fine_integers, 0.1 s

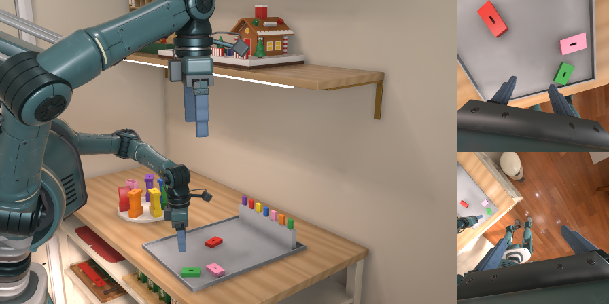R 388 -283 540, 0 0 -100, 0 -100 0, 110. L 414 169 73, 4 1 -100, -16 -99 -2, 65. Base. Camera 245 -1128 737, 23 93 -28, 97 -24 -1
38843,-28340,53988,31407,-9,11,11000,41418,16896,7278,-31147,2442,-579,6547,0,0,0

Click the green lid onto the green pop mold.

38809,-28336,53956,31414,-10,4,11000,42187,11411,5179,-31169,3543,-126,6547,-2,-1,-1
